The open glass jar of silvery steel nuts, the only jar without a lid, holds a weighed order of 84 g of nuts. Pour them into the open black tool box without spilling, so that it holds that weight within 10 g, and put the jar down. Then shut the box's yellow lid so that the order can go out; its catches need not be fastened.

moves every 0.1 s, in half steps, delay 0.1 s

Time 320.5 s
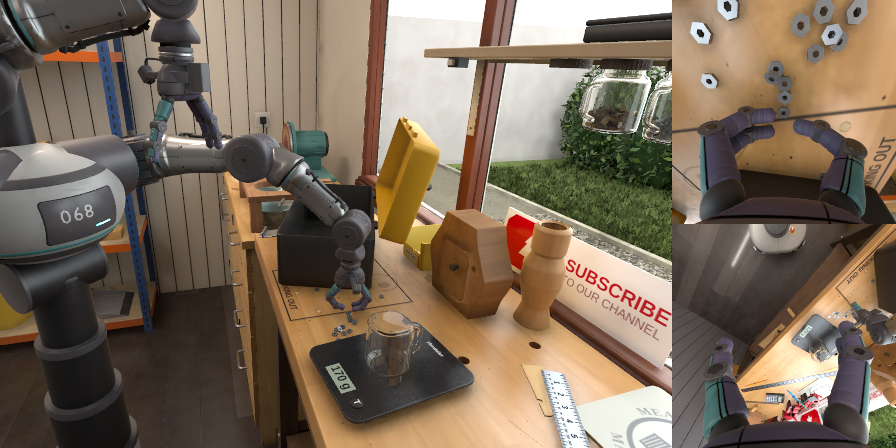C522 R454526377500600500546500589083t500450596i508549597m492549597e405504364 L510613422500600500400500492013t500513584i508488585m492488585e464542435

hold
hold
Lt500498500i500502500m500501500
Lt500495500i500505500m500505500
hold
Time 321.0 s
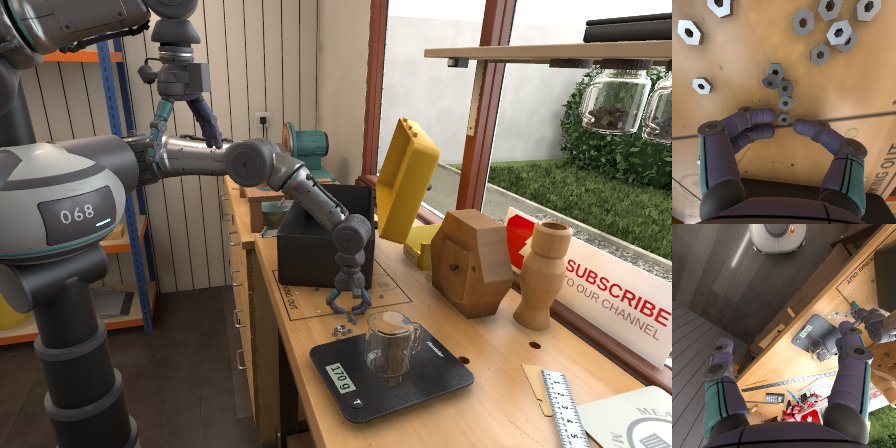C522 R454526377500600500546500589083t500450596i508549597m492549597e405504364 L510615422500600500400500493013t500512584i508489585m492488585e464543435

Lt500500499i500501500m500501500
Lt500499499i500501499m500501499
Li500501499
Lt500498500i500502500m500502500
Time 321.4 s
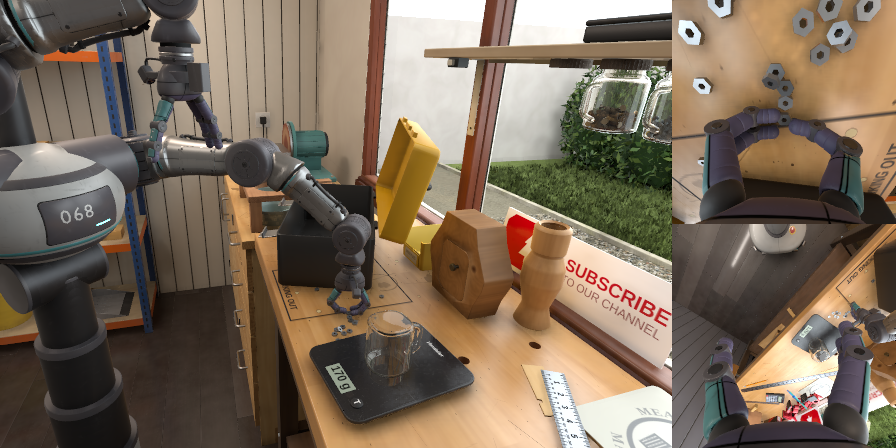C522 R454526377500600500546500589083t500450596i508549597m492549597e405504364 L510615422500600500400500493006t500509583i508492585m492492584e464543435

Lt500499500i500501500m500501500
Li500502499m500501500
Li500501500m500500501
Lt500499499i500502499m500501500
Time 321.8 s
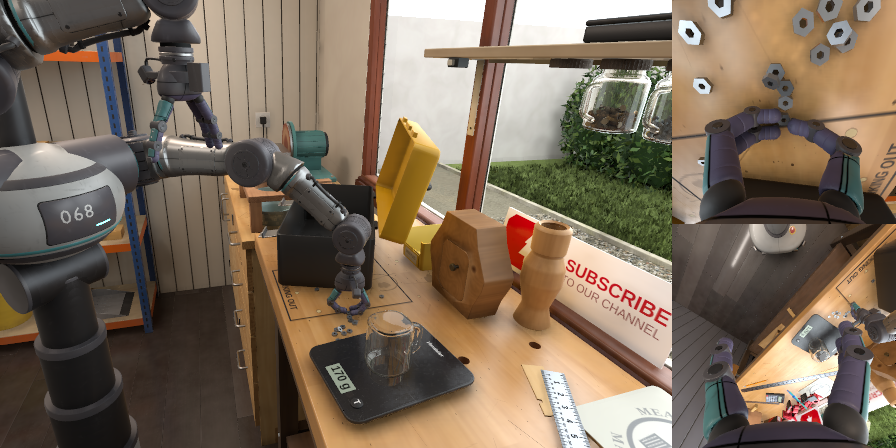C522 R454526377500600500546500589083t500450596i508549597m492549597e405504364 L510615422500600500400500492005t500508584i508492585m492493584e464543435

Lt500498499
Lt500499500i500501500m500501500
Lt500499500m500501500
Lt500498499i500502499
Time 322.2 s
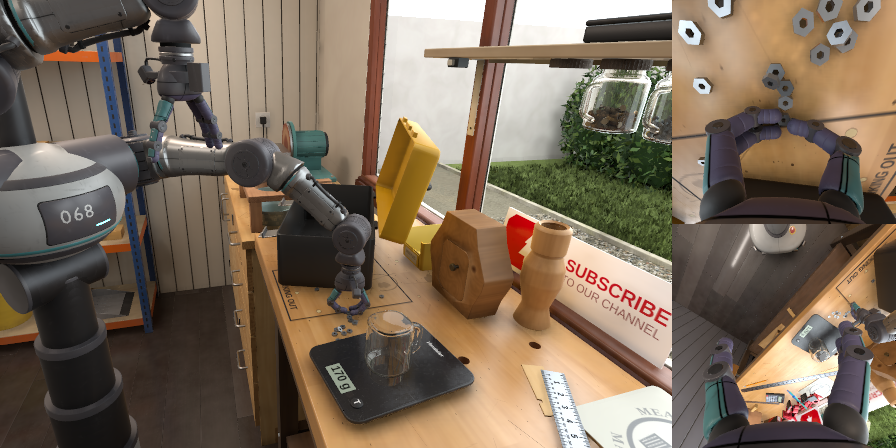C522 R454526377500600500546500589083t500450596i508549597m492549597e405504364 L510615422500600500400500492004t500508584i508493585m492494584e464543435

L500498500i500502499
L500494500t500499500i500501500m500499500
L500490500
L498482503i500502500
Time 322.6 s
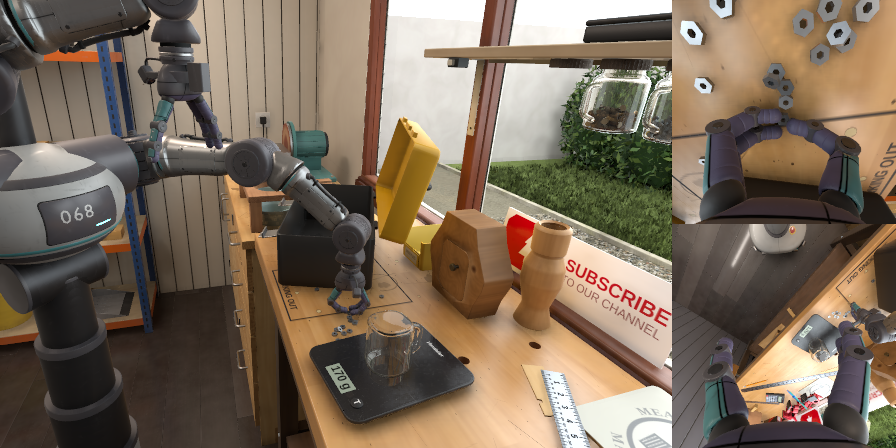C522 R454526377500600500546500589083t500450596i508549597m492549597e405504364 L510615422500600500400500493003t500508584i508492585m492494584e464543435

L490450515t500499500
L481414526t500498500
L478398531i500502499
L478398534
